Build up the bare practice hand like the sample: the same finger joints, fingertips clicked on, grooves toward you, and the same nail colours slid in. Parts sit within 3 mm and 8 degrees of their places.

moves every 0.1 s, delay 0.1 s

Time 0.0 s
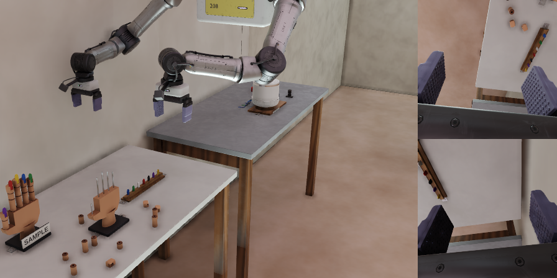C523 R381656706500600500413500549094e410603782 L473633614500600500413500549094e549597640

hold
R500496500
R500490500
R500478500
R500466500
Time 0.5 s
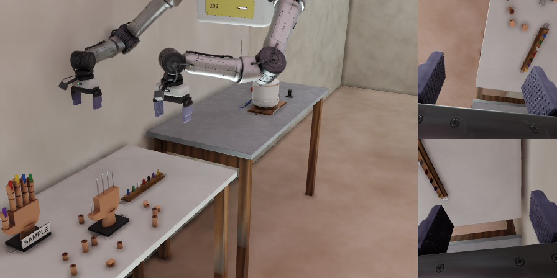C523 R381652706500600500413500549094e409602783 L473633614500600500413500549094e549597640

R500456500
R499451500
R499451500
R493449501e481475501
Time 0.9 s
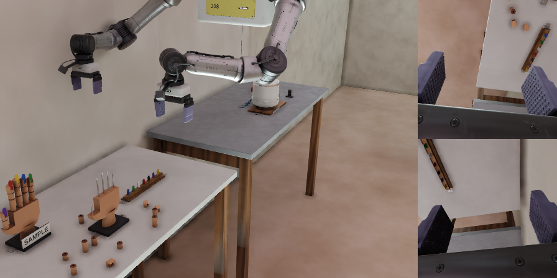C523 R384634706501600500413501549094e405597784 L475633613501600500413501549094e549597640

R492497501500500501500
hold
hold
R492496502500500501500
hold
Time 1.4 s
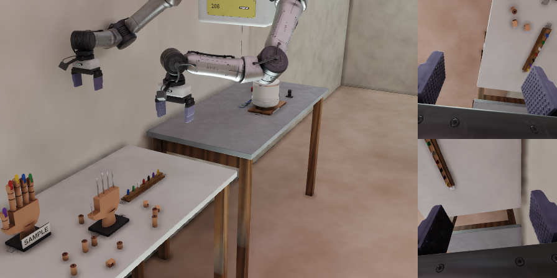C523 R384635706501600500413501549094e405597784 L475633613501600500413501549094e549596641

R493496501
hold
hold
R493496501
Re503504499
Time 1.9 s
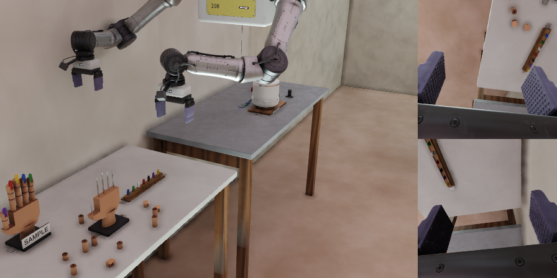C523 R384635706501600500413501549094e405597784 L474633613501600500413501549094e549596641

Re506508497
hold
hold
R495503501
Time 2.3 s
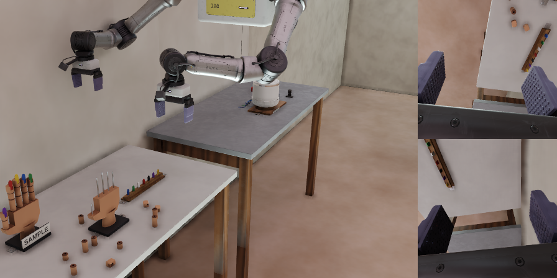C523 R384635705501600500413501549094e406597784 L474633613500600500413500549094e549596641

R494512502
R494517502
hold
hold
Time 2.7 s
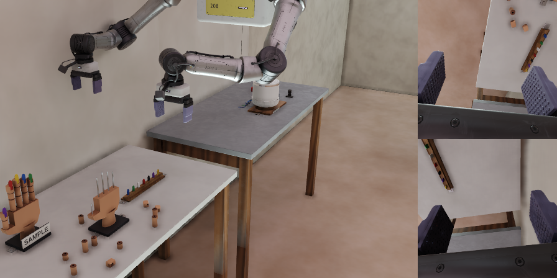C523 R382640706501600500413501549094e407599784 L473633614500600500413500549094e549597640

R502501495 L500500500
R504505488
R508509478
R510512471
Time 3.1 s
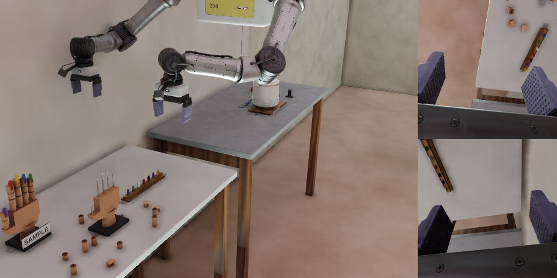C523 R383641703500600500413501549094e407600782 L473633614500600500413500549094e549596640

R511514467
R511515467500500501500
R510515468
R510514469
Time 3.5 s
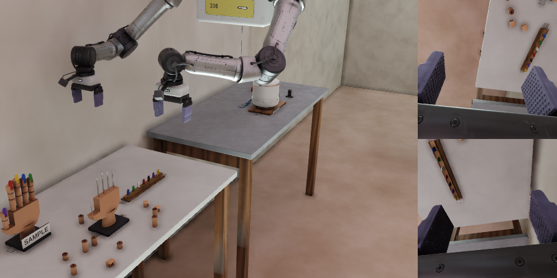C523 R387648688500600500413500549094e410605766 L473633614500600500413500549094e549596641

R508511474
R506507482
R503504492
hold
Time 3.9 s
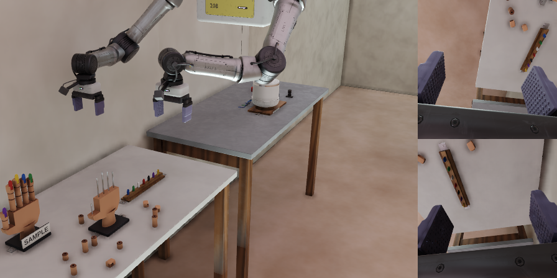C523 R389651679500600500413500549094e413606758 L473633614500600500413500549094e549596641

hold
hold
hold
B500500505
B500500513
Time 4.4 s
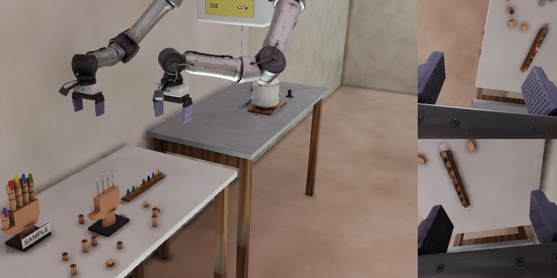C523 R390651679500600500413500549094e413607758 L473633614500600500413500549094e550596641

B501500523
B501500533
B502500542
B502500550
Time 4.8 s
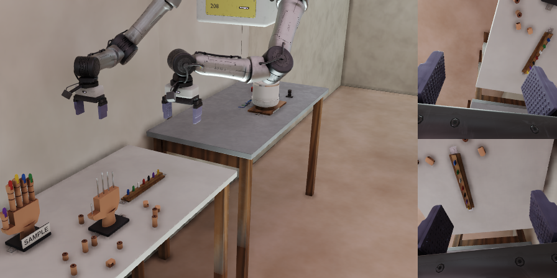C523 R396651666500600500409500541094e412607747 L485633608500600500409500541094e559596642

B502500558
B502499565
B502499571
B503500576
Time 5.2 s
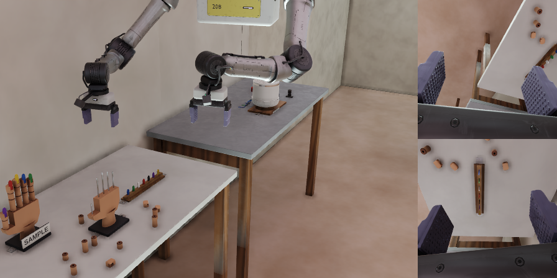C523 R409652646500600500403500526094e412607730 L506633602500600500404500526094e571596646

B503500580
B503499583
B502499585
R500500500 B503499586
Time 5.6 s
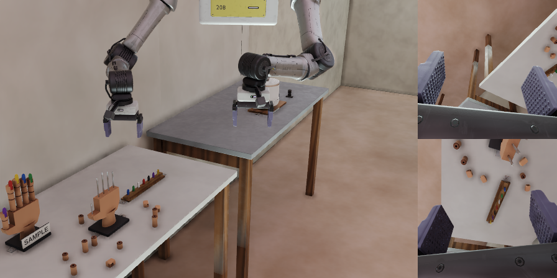C523 R439651616500600500400500500094e421607696 L543633599500600500400500500094e597596660

B503498586
B502498584
B502498580
B502499577
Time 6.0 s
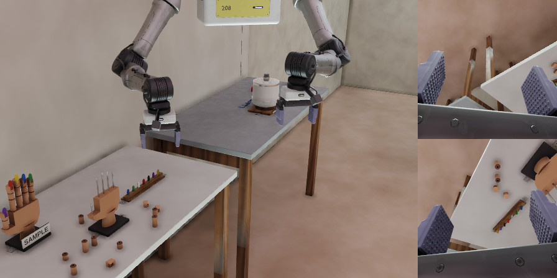C523 R472652597500600500403500476094e435606669 L577633606500600500403500476094e615596678

B502498572
B502498566
B502498559
B501499552
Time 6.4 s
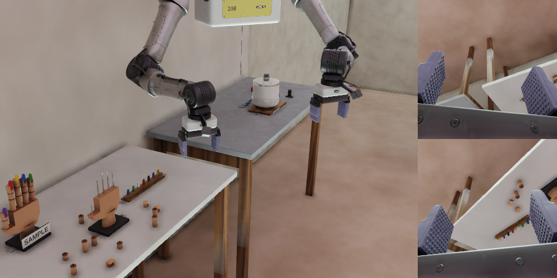C523 R501652587500600500409500458094e450607651 L602633616500600500409500458094e625596694

B500500543
B500500534
B500500525
B500500516
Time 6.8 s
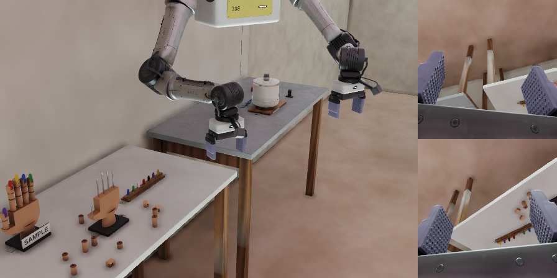C523 R517652585500600500414500448094e460607643 L615633625500600500414500448094e629596705

hold
hold
hold
L500500500
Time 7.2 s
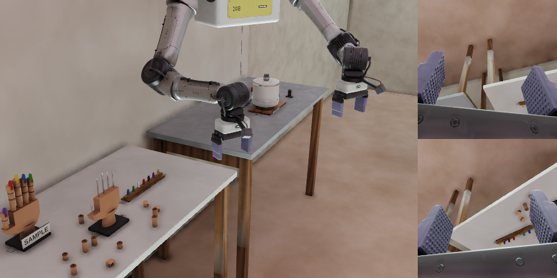C523 R519651584500600500415500447094e461607643 L616633626500600500415500448094e630596706

hold
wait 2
R500503500e500503500 L500503500e500503500
R500509500e500509500 L500509500e500509500
R500515500e500515500 L500515500e500515500
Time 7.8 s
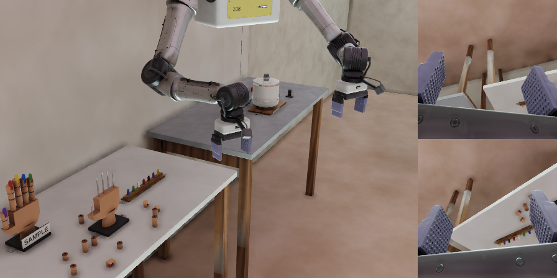C523 R519653584500600500415500447094e461608643 L616635626500600500415500448094e630598706

R500520500e500520500 L500520500e500520500
R500525500e500523501 L500525500e499523500
R500528500e501524501 L500528500e499524501
R500525501e500523501 L500525500e499523500
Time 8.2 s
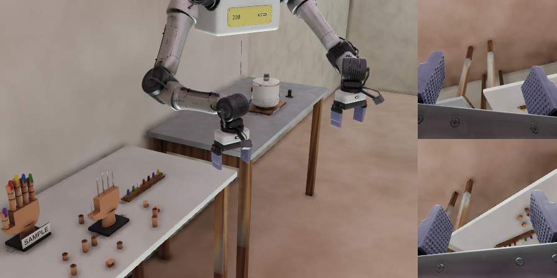C523 R519663584500600500415500447094e461617643 L616645626500600500415500448094e629607706

R500523500e500522500 L500523500e500522500
R500521500e500521500 L500521500e500522500
R500521500e500521500 L500521501e500521500
R500520500e500521500 L500519500e500521500
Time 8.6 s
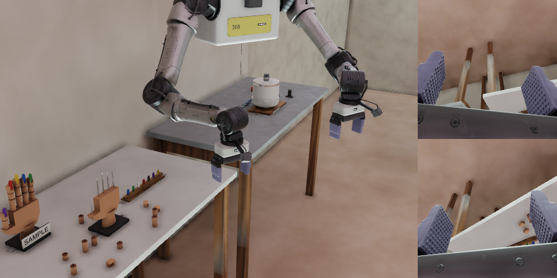C523 R519672585500600500415500447094e461626643 L616654626500600500415500448094e629616706

R500521500e500521500 L500521500e500521500
R500520500e500521500 L500520500e501521500
R500522500e500522500 L500523500e500522500
R500522500e500522500 L500522500e500522500
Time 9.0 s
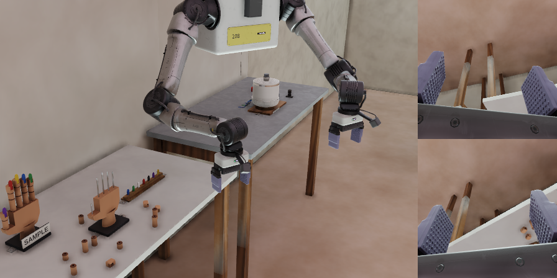C523 R519681584500600500415500447094e461635643 L616663626500600500415500448094e629625706

R500521500e500521500 L500521500e500522500
R500521500e500521500 L500521500e500521500
R500521499e500521500 L500521500e500521500
R500521500e500521500 L500521500e500521500
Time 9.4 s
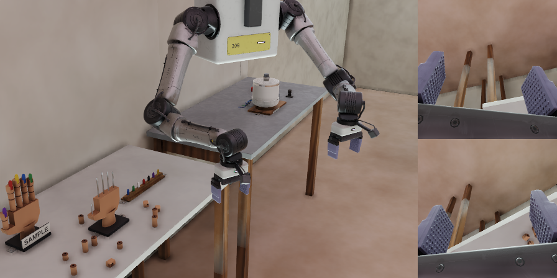C523 R519690584500600500415500447094e461644643 L616672626500600500415500448094e629634706

R500520500e500521500 L500520500e500521500
R500518500e499521499 L500518500e501520500
R500514500e499520498 L500514500e502519499
R500509500e499513499 L500509500e501513499
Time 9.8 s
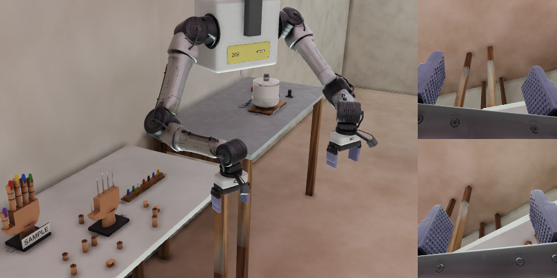C523 R519698585500600500415500447094e461652643 L616679626500600500415500448094e630642706

hold
hold
hold
hold
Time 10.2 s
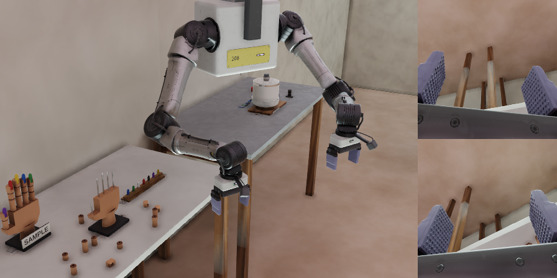C523 R519698584500600500415500447094e461654643 L616680626500600500415500448094e630643706

hold
R494502502500502500460
R486505505500505500460
R473510511500510500460
R463514515500514500460
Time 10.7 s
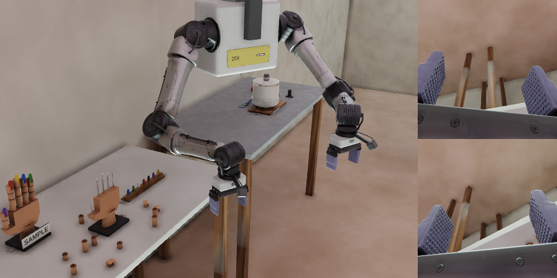C523 R515700586500600500413500451088e456654646 L616680626500600500415500448094e630644706

R454517518500520500460
R450518519500524500462
R448518520500527500500
R448518520500528500500
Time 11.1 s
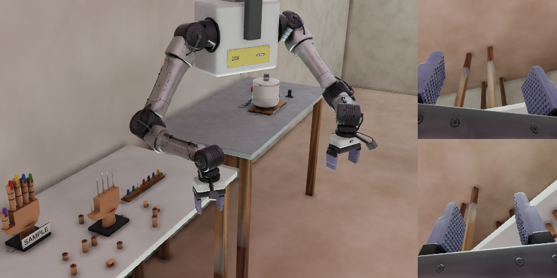C523 R496707595500600500402500479052e442656659 L616680626500600500415500448094e630644706

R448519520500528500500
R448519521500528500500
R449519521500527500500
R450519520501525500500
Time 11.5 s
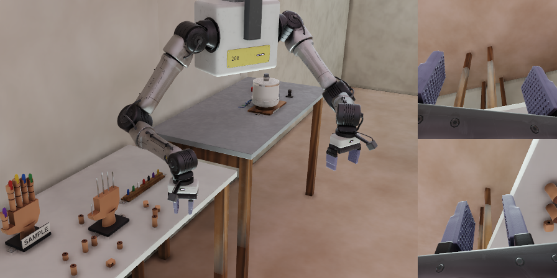C523 R475714604500600499402500520036e430656674 L616680626500600500415500448094e630644706

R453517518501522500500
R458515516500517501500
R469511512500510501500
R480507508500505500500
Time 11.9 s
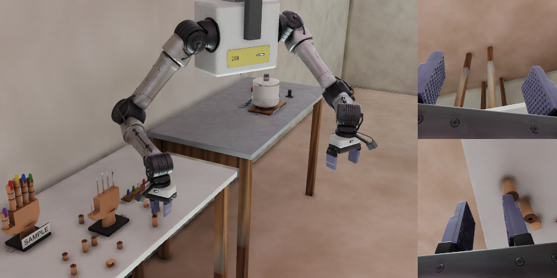C523 R457721613500600500412500547036e424655686 L616680626500600500415500448094e630644706

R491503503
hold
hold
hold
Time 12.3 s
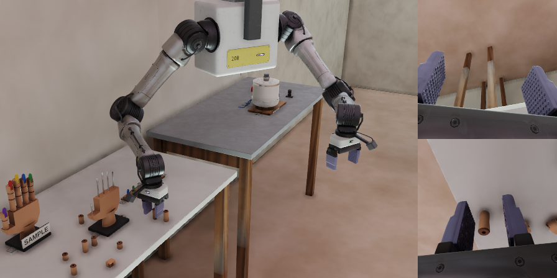C523 R454722615500600500413500549036e423654687 L616680626500600500415500448094e630644706

R497500495
R493499489
R486498478
R481497468
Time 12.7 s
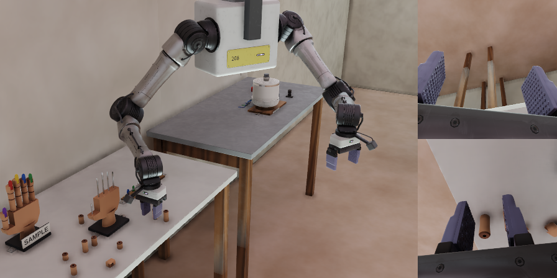C523 R451722610500600500413500549036e423653684 L616680626500600500415500448094e630644706

R476496460
R474496458
R473497457
R473498458
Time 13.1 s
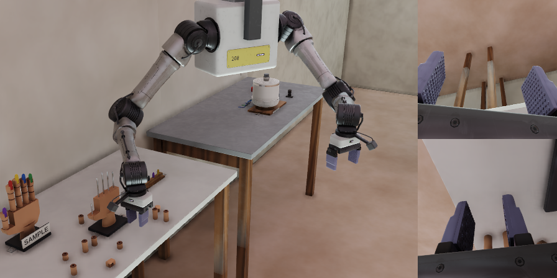C523 R441721596500600500413500549036e425651675 L616680626500600500415500448094e630644706

R475500460
R478502465
R485504475
R491505485
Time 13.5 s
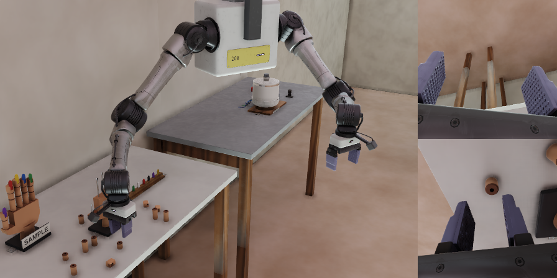C523 R429721580500600500413500549036e431648657 L616680625500600500415500448094e630644706

hold
R499502499
hold
hold
R504500505
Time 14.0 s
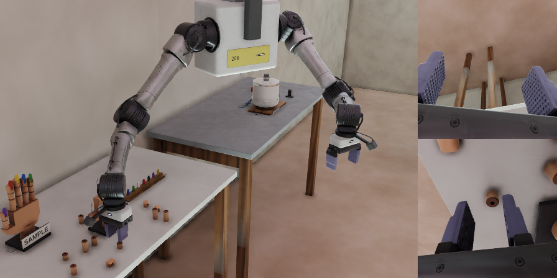C523 R428722579500600500413500549036e433647655 L616680626500600500415500448094e630644706

R509499512
R516499523
R522499533
R526499540
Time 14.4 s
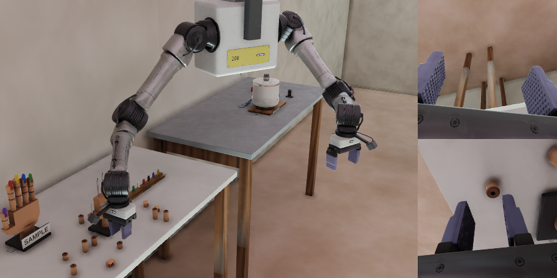C523 R433722585500600500413500549036e429650664 L616680626500600500415500448094e630644706

R528498542
R530498543
R530498543
R530498544500500500500
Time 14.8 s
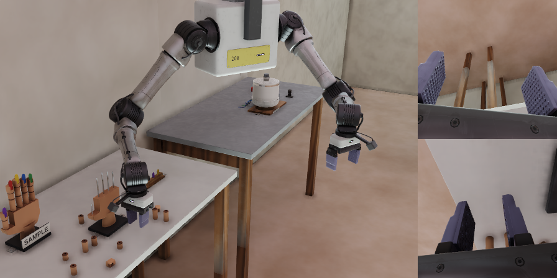C523 R446721602500600500413500549036e424653679 L616680626500600500415500448094e630644706

R529499543
R528501541
R525503536
R518505526
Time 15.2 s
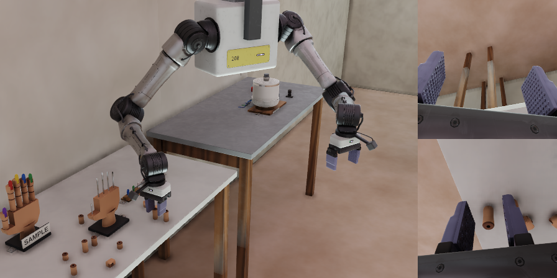C523 R459720618500600500413500549036e424655691 L616680626500600500415500448094e630644706

R511506516
R504504506
hold
R500500500
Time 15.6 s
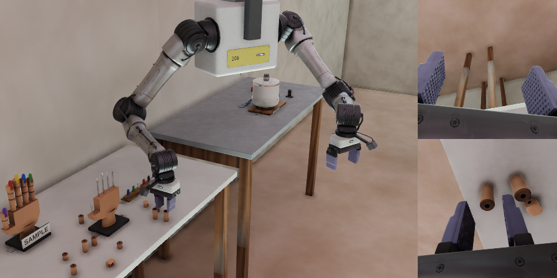C523 R463722624500600500413500549036e425657694 L616680626500600500415500448094e630644706

hold
R500501500
R500507500
R500513500500500500464
R501514500
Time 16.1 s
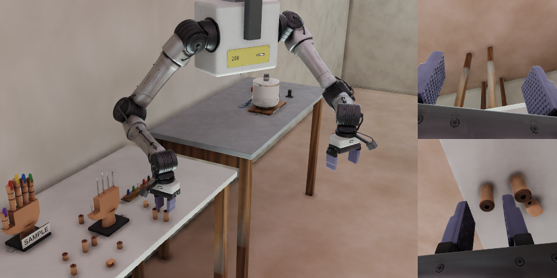C523 R463724624500600500413500549036e426657694 L616680626500600500415500448094e630644706

R501511500
R500507500
hold
hold
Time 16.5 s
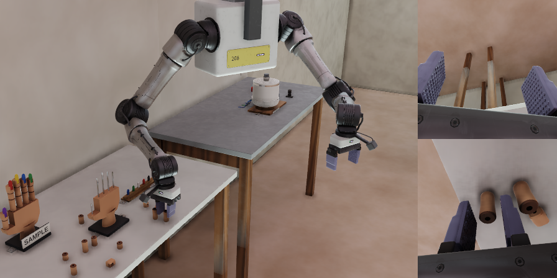C523 R464728624500600500413500549023e427658693 L616680626500600500415500448094e630644706

hold
hold
hold
R499492500
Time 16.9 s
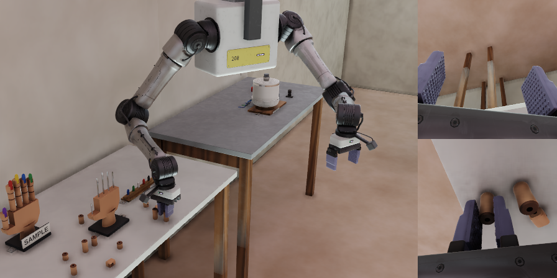C523 R464728624500600500413500549018e427658693 L616680626500600500415500448094e630644706

R498483500
R491469498
R483459496
R473454495
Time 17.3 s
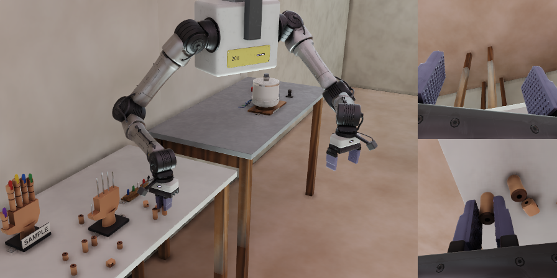C523 R460717624500600500413500549018e422654694 L616680626500600500415500448094e630644706

R467454495
R463456494
R461458493
R459459493
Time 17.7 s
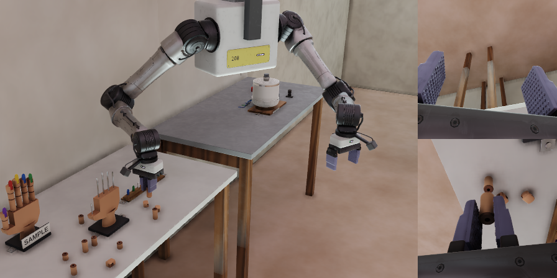C523 R445698622500600500413500549018e411643696 L616680626500600500415500448094e630644706

R458460493
R458461493
R459461492499500501500
R460464493
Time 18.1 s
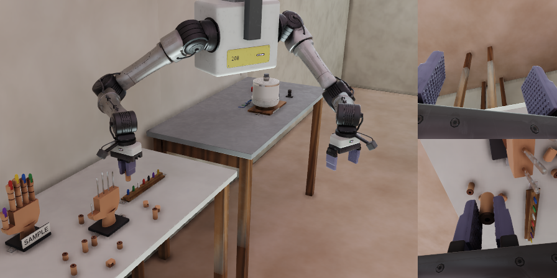C523 R428682620500600499413500549018e405633699 L616680626500600500415500448094e630644706

R463469494
R472480496
R482491497
R492498499
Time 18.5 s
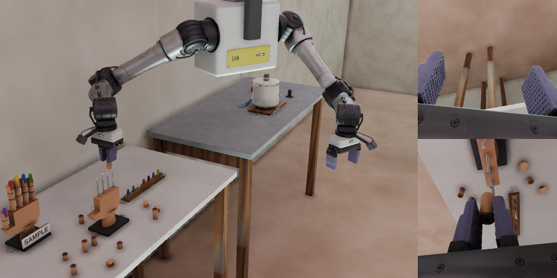C523 R416673619499600499413500549018e402629700 L616680626500600500415500448094e630644706

hold
R500500500
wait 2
R501504499
R501508499
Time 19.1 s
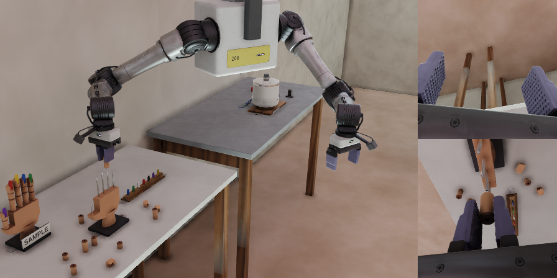C523 R415673619499600499413500549018e402629700 L616680626500600500415500448094e630644706

R500510499
R500510500
R500509500e500500500
R500508500e499499499
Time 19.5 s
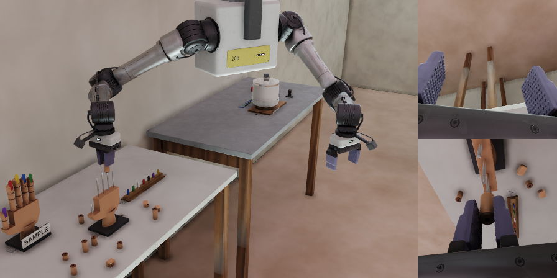C523 R415677619499600499413500549018e403630700 L616680626500600500415500448094e630644706

hold
R500501500
hold
hold
R500506500
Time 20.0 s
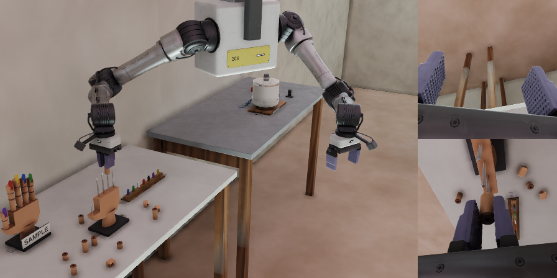C523 R415678619499600499413500549018e402630700 L616680626500600500415500448094e630644706

R500513500
R500521500
R500526500
R500528500
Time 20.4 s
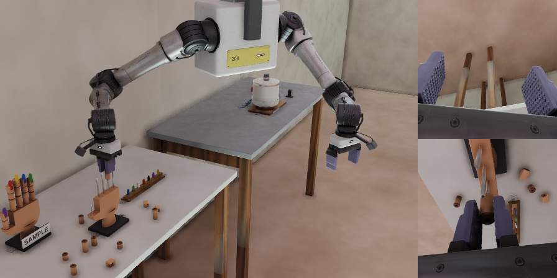C523 R415686619499600499413500549018e404632700 L616680626500600500415500448094e630644706

R500525500
R500518501
R500511500500500500518
R500505500
